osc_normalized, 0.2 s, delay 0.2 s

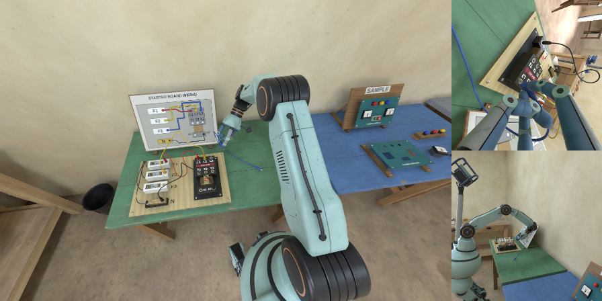R 489 39 144, -43 59 -69, 3 77 64, 17, tips 0 28 100, 11 4 145, -9 0 142. Base. Head -20 53. Camera 42 185 718, 56 -20 -80, -34 -94 0

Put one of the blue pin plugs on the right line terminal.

[0.018, 0.071, -0.002, 0.077, -0.106, 0.181, 0.97, 0.000, 0.000, 0.000, 0.000, 0.000, 0.000, 0.000, 0.000, 0.000, 0.000, 0.000, 0.000, 0.000, 0.000]
